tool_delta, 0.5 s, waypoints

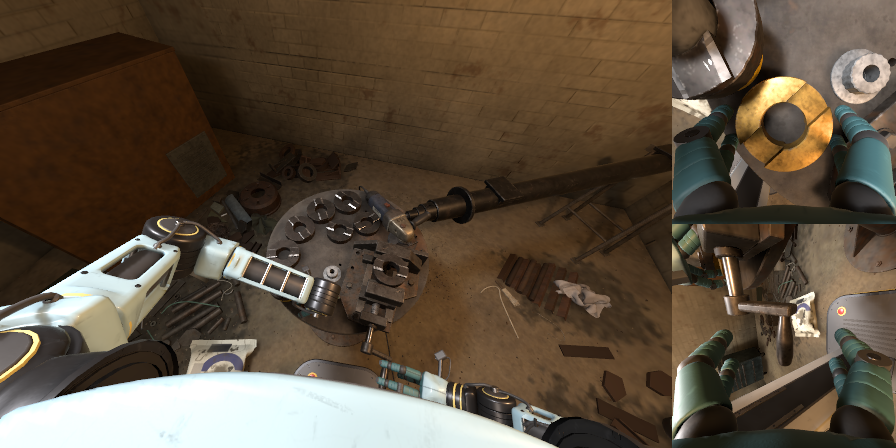R 146 702 18, -79 55 26, 52 84 -17, 106, tips 19 -61 131, 19 61 131, -19 61 132, -19 -62 131. L -61 701 221, -14 95 27, 88 0 47, 106, tips 19 61 131, 19 -61 131, -19 -61 131, -19 61 131. Base. Head 9 54. Camera 1472, 0 81 59, 100 0 0

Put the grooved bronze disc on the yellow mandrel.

R665403431450514492501t500500500i500500500m500500500r500500500 L500500500500500500501t500500500i500500500m500500500r500500500 B500500500
